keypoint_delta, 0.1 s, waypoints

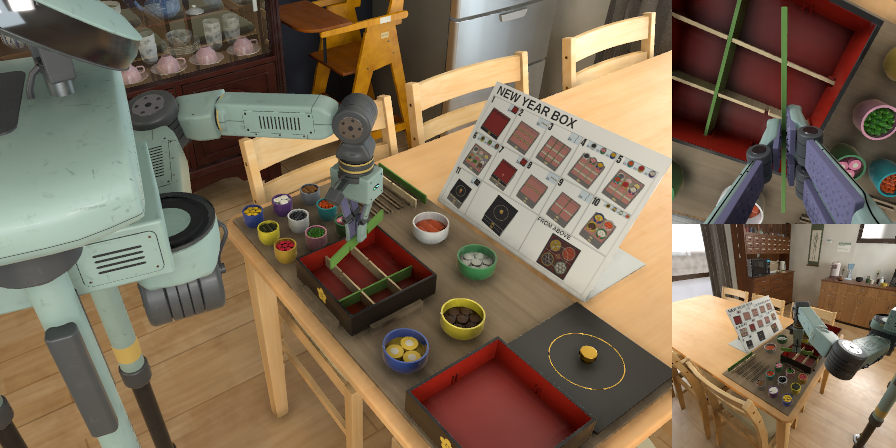R 20 708 915, 1 100 1, -82 0 57, 3. Base. Camera 1523, -2 60 80, 100 3 0

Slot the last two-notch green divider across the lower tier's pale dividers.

R495512474493500499503500497 B500500500
